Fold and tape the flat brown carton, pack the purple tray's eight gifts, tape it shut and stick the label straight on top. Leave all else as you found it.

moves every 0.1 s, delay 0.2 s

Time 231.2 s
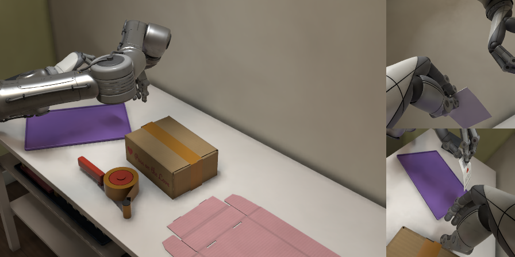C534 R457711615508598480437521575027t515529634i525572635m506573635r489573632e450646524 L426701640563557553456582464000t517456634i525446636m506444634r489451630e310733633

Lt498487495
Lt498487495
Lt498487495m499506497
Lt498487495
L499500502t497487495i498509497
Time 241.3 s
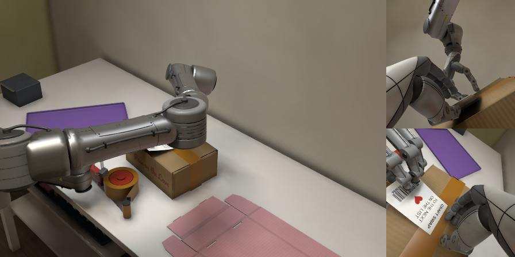C534 R490731587507598480437520575028t515529634i525574636m506572635r489573632e494659496 L465725572563559551454581463022t515470634i525432636m507432635r489431631e345743572

hold
hold
R500491499i500499500 Lt501495500i500505500m500503501r500503500
R500479501e499486502 L500500500t501493500i500506500m500504501r500504500
R500469502m500500501 L505500505t501493500i500507500m500505500r500504500
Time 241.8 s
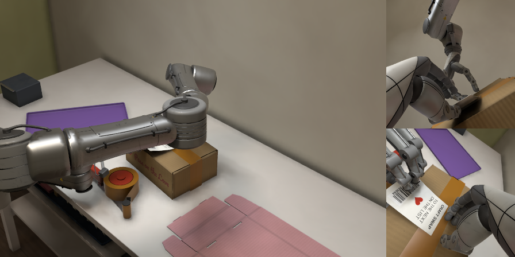C534 R490730587507598480437520575028t515529634i525573636m507574636r489573632e495659496 L465725572563559551454581463020t515469635i525432636m507432635r489432631e345744572

R499469502m500497499 L511500510t501494499i500507499m500506499r500505500
R499480501 L514501512t501494500i500507500m500506500r500504500
L515503513t501495500i500506500m500505500r500505500
L515503514t501496500m500505500r500505500e510492508
L514502512t501495500m500504500r500505500e510492508
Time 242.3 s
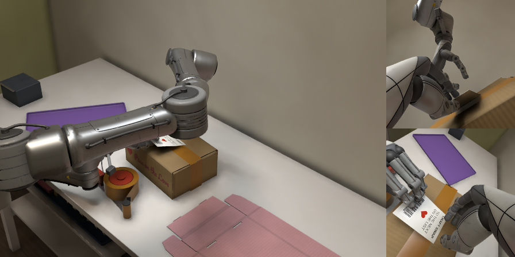C534 R491719588508598479437521575027t515529634i525572636m507573636r489573632e494652496 L472727578563559551454581463000t517458635i525444636m507441636r489440631e349742573

L508500507t500494498i499505498m500502499r500506500
L502499502t501488495i498508497m500502498r500507500
Lt502483493i497511496m499504497
Lt501484493i497509496
Lt501483494i497510496m499505498
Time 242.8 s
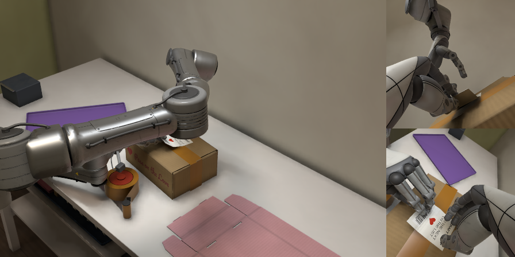C534 R491720588508598479437521575027t515529634i525572636m507573636r489573632e494652496 L475727581563559551454581463000t517457634i525445636m507443635r489448631e352740575

Lt501484494i498510496m500505498
L498499500t501484494
Lt501484494
L498499499t501484494
Lt501484494
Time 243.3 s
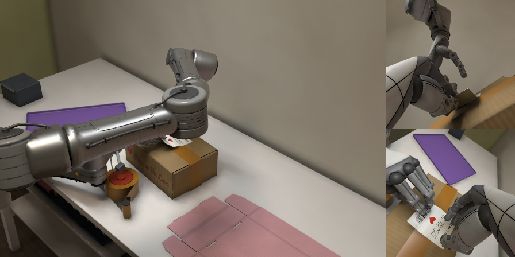C534 R491720588508598479437521575027t515529634i525572636m507573636r489573632e494652496 L475727581563559551454581463000t517456634i525446636m506443635r489449631e352740575

Lt501484494
Lt501484494
L498499501500499500500t502475489i496515493m499508496
L497499502500497500500t504465481i494521489m499511494
R498507500 L496499502500495500500t504464481
R496521502 L495499503500495500500t504464481i495522489m500511494
R496527503 L496499502500496500500t503465481i494521489
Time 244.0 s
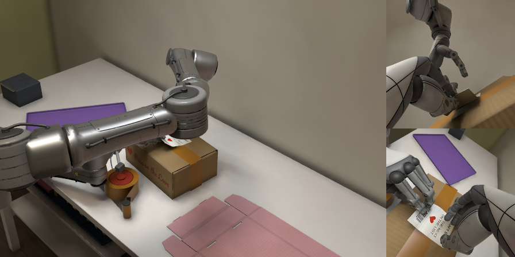C534 R491720588508598479437521575027t515529634i525572636m507573636r489573632e494653496 L474727581561559553455581462000t518455634i525446635m506443635r489449631e352740574

R497521503 Lt503465481m500512494
R498515501 L499499500t503466481
R498512499 Lt503466481
R498509499 L500499500t501482492i497511495m499506497
R499507498i500501500 L502498502t500501500i500501500m499500500
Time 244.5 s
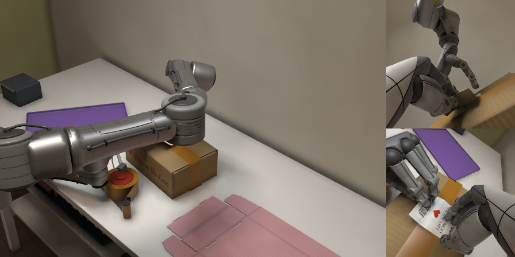C534 R490731590507598479437521575026t515529634i525571635m507571635r489573632e493659498 L473727582559559556457581460000t518455633i525445636m507443635r489449631e352741572

L502498502i500499500m500499500r500499500
Lt500501500
R500505498i500504501m500503501 Li500497501m500499500r500498500
Rm500504502 Lt500499500i500498500m500498500r500498500
Ri500505501 Lt500502499i500492500m500495500r500494500
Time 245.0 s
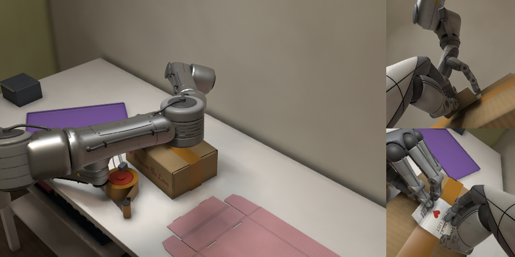C534 R489731590507598480437520575024t515529634i525570635m507570634r489573632e493660498 L474727583559559556457581460000t517459634i525445636m507442635r489448631e353741573

Rm500505502 Lt499508500i501487500m500492500r500488500
Ri501506502m500505503 Lt498513499i500490497m500490500r500484501
Lt497516500i500488499m500490500r500490500
Rm500505503 Lt498513500r500491500
Ri501506502m500505503 Lt498509500i500495501
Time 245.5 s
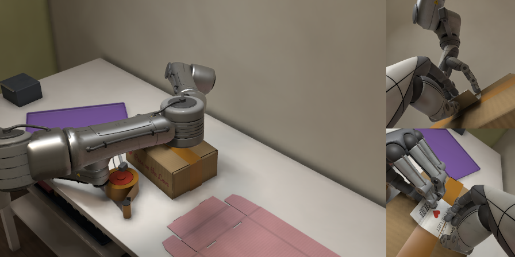C534 R489731590507598480437520575025t515529634i525570635m506571634r489573632e493660498 L474727583559559556457581460018t516468634i525434635m507432635r489434632e353741573

Rm500506503
Ri501507501
L496499498t500501500
L493499496t500499500
Ri501508501m500507503 L490499493t500498500
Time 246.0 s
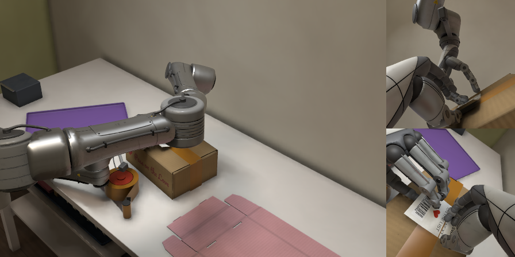C534 R490731590507598480437520575025t515529634i525571635m507571635r489573632e493660498 L474727583559559556457581460034t514478634i525427635m507427635r489427631e353741572

L489498492t500499500
L491497493
Rm499508503 Lt500500501
Ri499505502 L498499498t500499501
hold
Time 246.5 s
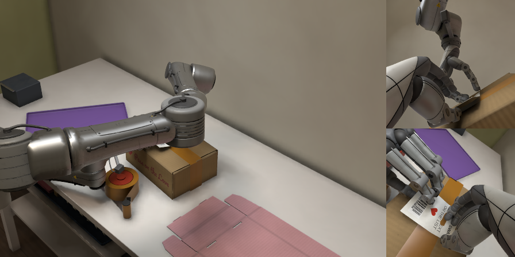C534 R489731590507598480437520575027t515529634i526574635m507571635r489573632e493660498 L471727581559559556457581460030t515474634i525427635m507427635r489427631e351742572

Ri500504502
Ri500503501 Lt500499500
Rm501507502 Lt500499499
L497500498t500498499
Ri500503500 L494501495e497501501
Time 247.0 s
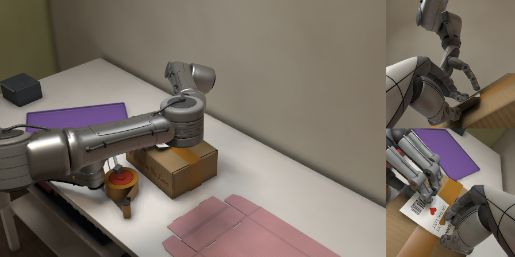C534 R489731590507598480437520575028t515529634i525574636m506572636r489573632e493660498 L470727580559559556457581460029t515473635i525427635m507427635r489427631e351742571

L492501493
Ri499502500 L491499492t500501500
L494501496
L498501499
Lt500499500
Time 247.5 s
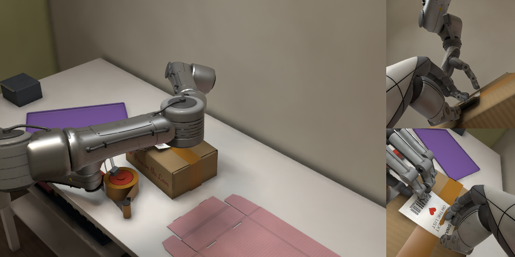C534 R489731590507598481437520575028t515529634i525574636m506573635r489573632e493660498 L468727578559559556457581460028t515471634i525427635m507427635r489427631e349743571

Ri499501501
hold
Ri500500501m501506503
hold
L501500501
hold
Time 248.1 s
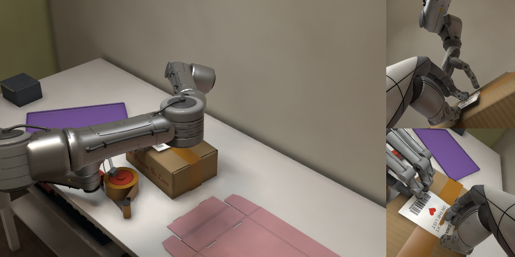C534 R489731590507598481437519575027t515529634i525573636m507572635r489573632e493660498 L467728578559559556457581460027t515471634i525427635m507427635r489427631e349743571

Ri499500500
hold
Ri499500499
L497500497
L492499493
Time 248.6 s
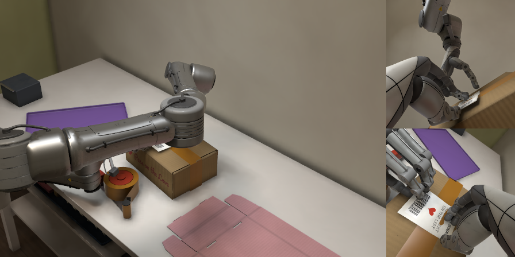C534 R489731590507598481437520575026t515529634i524572635m507572635r489573632e493660498 L468728578559559556457581460027t515471634i525427635m507427635r489427631e349743571

Rm500507503 L487496490
Ri501501500 L484491488
Rm499508503 L481487492e490502501
L477484504500501499500e484499510
L473483517500502500500e476497519
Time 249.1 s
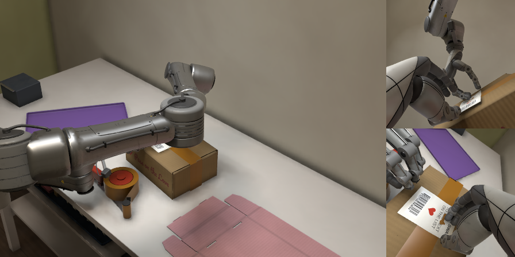C534 R489731590507598481437520575027t515529634i525573635m507572635r489573632e493660498 L461724574559559555457581460027t515471634i525427635m507427635r489427631e345745569

Ri500500501 L470483527500502500500e470494524
Rm500507504 L468484532500502500500t499504500i500497500m500497500r500496500e466491527
Ri500500501 L468484533500503500500t499507500i500493500m500493500r500493500e463488529
L468484534t498510500i500490500m500490500r500490500e462486528
L468484533500502500500t498511500i500489500m500489500r500489500e461483527
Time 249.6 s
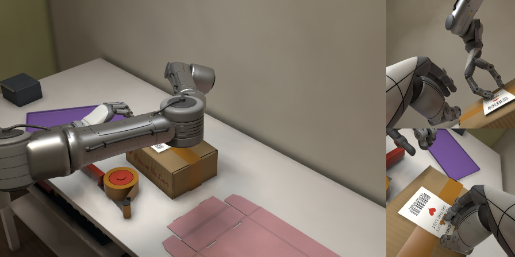C534 R489731590507598481437520575027t515529634i525572636m506572635r489573632e493660498 L445716587561559552455581461033t515474634i525424635m507424635r489424631e329741581

L474487527500502500500t498511500i500489500m500489500r500489500
L487493514t498511500i500489500m500489500r500489500
L497497503t498511500i500490500m500490500r500489500
hold
hold
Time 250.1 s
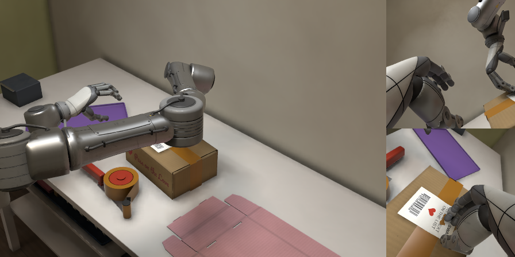C534 R489731590507598480437520575026t515529634i525571636m506572635r489573632e493660498 L435711598563559550454581463070t512492634i525406635m507406635r489405632e316735590

Rm500508504
R501505497i500502500
R501497496m500509504e500495500
R499488493e502489497 Le500499501
R485487484i500499500e508486485
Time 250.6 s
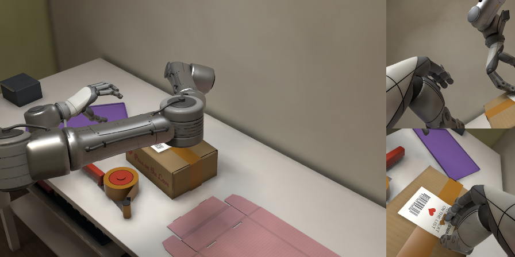C534 R489731590508598480437520575028t515529634i525573636m506573637r489573632e493659498 L435711598563559551454581462075t511495634i525404635m507404635r489403632e316736590

R471491474m500500499
R475506477m500494497
R489515490m500493497
R498515499m500495498
R500507501500500500500
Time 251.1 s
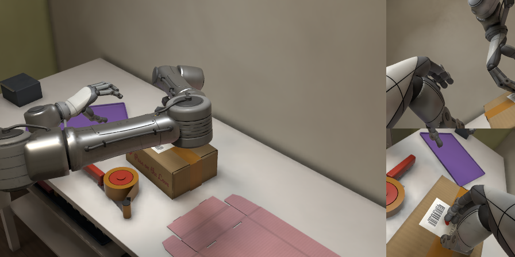C534 R481731582508598480437521575027t515529634i525572636m506572635r489573632e497656490 L435711597563559551454581463075t511495634i525404635m507404635r489403632e316735590

L500500500
R502502498i500503500
R501495497
R498487496m500502501
R487486488
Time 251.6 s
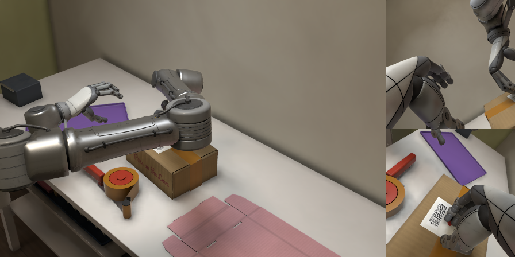C534 R481731582508598480437521575027t515529634i525572635m506572635r489573632e497656490 L435711598563559551454581462075t511495634i525404635m507404635r489403632e316735590

R476492480e506491487
R479505483e504498491 Le500499501
R491515492e501506500
R499515499m500499500e499509503
Re499505503
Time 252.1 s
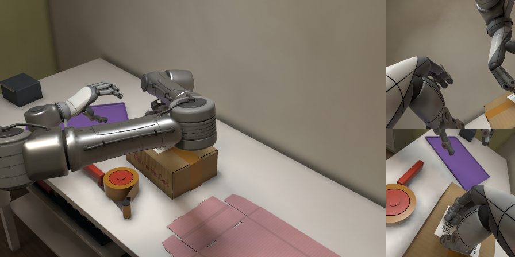C534 R474731576508598480437521575027t515529634i525573635m506573636r489573632e499654485 L435711597563559551454581463075t511495634i525404635m507404635r489403632e316735590

Ri500501501m500502501
R501502498
R501493498m500504501
R500482499i500502501m500504501
R500473500m500501500
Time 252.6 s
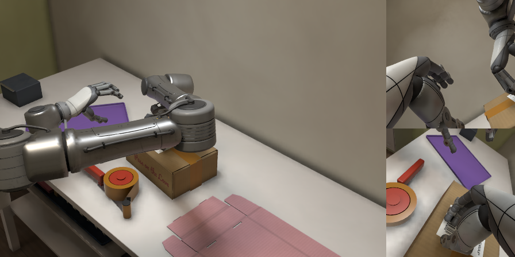C534 R474731576508598480437521575027t515529634i525572635m506572635r489573632e499654485 L435711598563559551454581462075t511495634i525404635m507404635r489403632e316736590

R499472499m500499500
R499481499i500499500
R499492499
hold
hold
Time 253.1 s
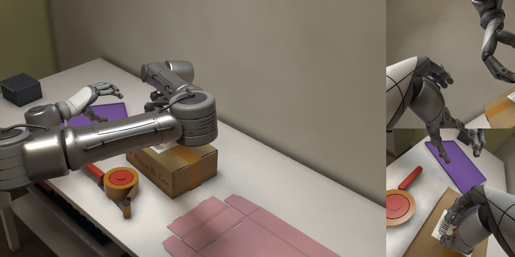C534 R474721576508598480437521575027t515529634i525572636m506572635r489573632e499649484 L435711598563559551454581463075t511495634i525404635m507404635r489403632e316736590

hold
hold
hold
R499499498
hold
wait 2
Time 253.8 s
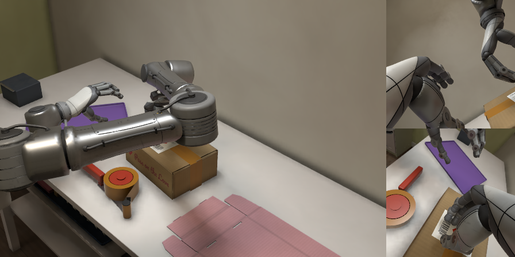C534 R474721576508598479437521575027t515529634i525572636m506572635r489573632e500649484 L436711598563559551454581463075t511495634i525404635m507404635r489403632e316736590

R511491482t499496500i500504499m500503500r500503500
R523482464t499493500i500507499m500507500r500507500e510488465
R529478455t498490500i500510500m500510500r500510500e510484458
R529478455t498490500i500511500m500511500r500511500 L500499498501500500500
R529478456t498489500i500511500m500511500r500511500
R529478456t498489500i500511500m500511500r500511500 L499499500
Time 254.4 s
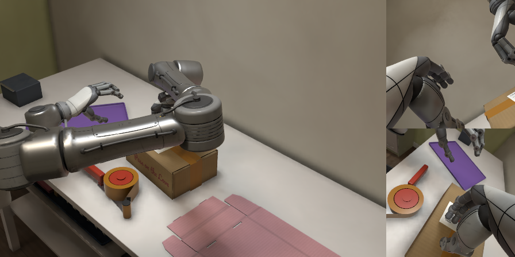C534 R483714562508598480437521575043t514521634i525580635m506581635r489581632e503643467 L436711598563559551454581463075t511495634i525404635m507404635r489403632e316735590

R528478456t498489500i500511500m500511500r500511500
R526479459m500507500e499489465
R516486474e498490479
R506494490i500501500
hold
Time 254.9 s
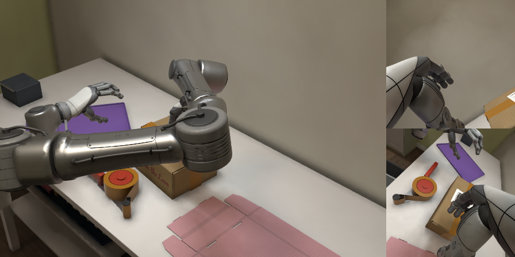C534 R497704541508598480437520575074t511506634i525596635m506596635r489597632e504638447 L436711597563559551454581463075t511495634i525404635m507404635r489403632e316735590

R499499501
hold
hold
hold
hold
